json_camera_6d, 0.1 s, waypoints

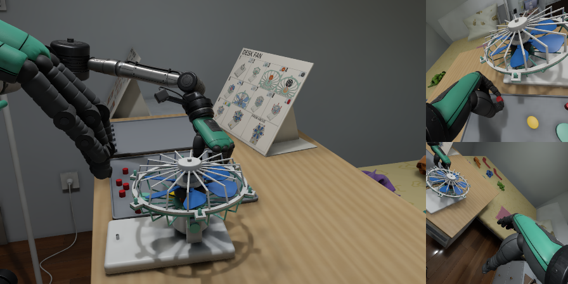R -150 19 299, 1 94 34, 92 -14 37, 96, tips 15 -12 123, 21 106 124, 4 106 125, -13 107 122, -28 104 102. L -17 82 880, -15 97 20, -70 -25 67, 4, tips 15 -33 124, 16 -58 126, 6 -44 66, -10 -42 59, -21 -41 54. Base. Camera 442, -1 -94 -34
{"right": {"position": [-0.150, 0.019, 0.299], "rotation": [-0.401, -0.311, 0.862, 0.916, -0.143, 0.374], "gripper": 0.096, "thumb": [0.015, -0.012, 0.123], "index": [0.021, 0.106, 0.124], "middle": [0.004, 0.106, 0.125], "ring": [-0.013, 0.107, 0.122], "little": [-0.028, 0.104, 0.102]}, "left": {"position": [-0.017, 0.082, 0.880], "rotation": [-0.698, 0.038, -0.716, -0.700, -0.248, 0.670], "gripper": 0.004, "thumb": [0.015, -0.033, 0.124], "index": [0.016, -0.058, 0.126], "middle": [0.006, -0.044, 0.066], "ring": [-0.010, -0.042, 0.059], "little": [-0.021, -0.041, 0.054]}, "base": [0.000, 0.000, 0.000]}

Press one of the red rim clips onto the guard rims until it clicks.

{"right": {"position": [-0.149, 0.020, 0.299], "rotation": [-0.395, -0.319, 0.861, 0.919, -0.142, 0.369], "gripper": 0.096, "thumb": [0.015, -0.012, 0.123], "index": [0.021, 0.106, 0.124], "middle": [0.004, 0.106, 0.125], "ring": [-0.013, 0.107, 0.122], "little": [-0.028, 0.104, 0.102]}, "left": {"position": [0.043, 0.032, 0.840], "rotation": [-0.711, 0.041, -0.702, -0.688, -0.245, 0.683], "gripper": 0.000, "thumb": [0.016, -0.037, 0.123], "index": [0.017, -0.053, 0.124], "middle": [0.006, -0.044, 0.067], "ring": [-0.010, -0.042, 0.059], "little": [-0.021, -0.041, 0.054]}, "base": [0.000, -0.001, 0.000]}
